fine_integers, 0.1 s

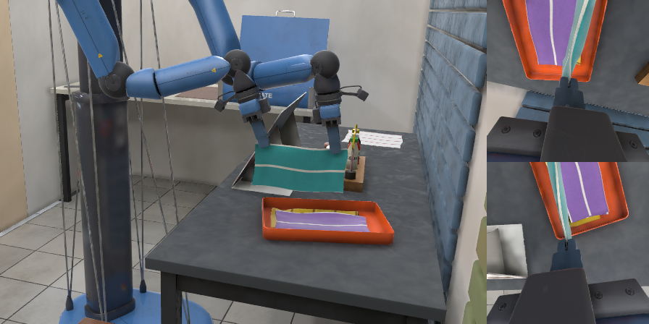R 459 166 210, 30 22 -93, 60 -80 0, 2. L 612 281 209, 17 12 -98, -59 81 0, 2. Base. Camera 1396 -828 568, -68 67 -29, 69 72 4
45852,16588,21032,-28257,-9388,-5439,242,61249,28142,20883,-9132,27955,938,233,0,0,0

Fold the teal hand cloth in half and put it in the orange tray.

45749,16482,21104,-28241,-9398,-5464,67,61149,28036,20985,-9134,27934,951,167,1453,744,3
